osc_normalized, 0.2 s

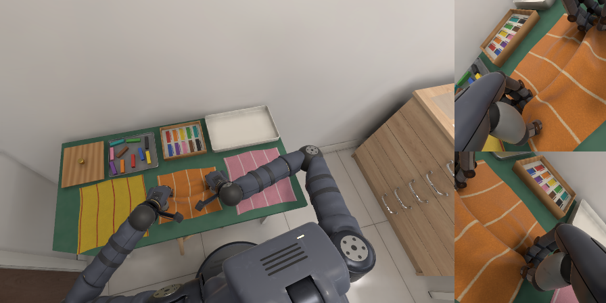R 422 42 15, 0 0 -100, 98 20 0, 1, tips 15 38 124, 21 55 125, 4 54 125, -13 49 122, -28 51 110. L 416 224 15, 0 -1 -100, -92 38 -1, 24, tips 15 -30 124, 21 -69 125, 4 -68 125, -13 -67 122, -28 -69 109. Base. Camera 110 106 924, 45 -16 -88, -28 -96 3

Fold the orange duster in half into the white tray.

[0.000, 0.000, 0.000, 0.000, 0.000, 0.000, 0.99, 0.000, 0.000, 0.000, 0.000, 0.000, 0.000, 0.000, 0.000, 0.000, 0.000, 0.000, 0.000, 0.000, 0.000, 0.000, -0.014, 0.006, -0.003, 0.000, 0.000, 0.000, 0.57, -0.001, -0.015, 0.005, 0.000, 0.012, 0.003, 0.000, -0.012, -0.002, 0.000, 0.014, 0.004, 0.000, 0.014, -0.006, 0.000, 0.000, 0.000]
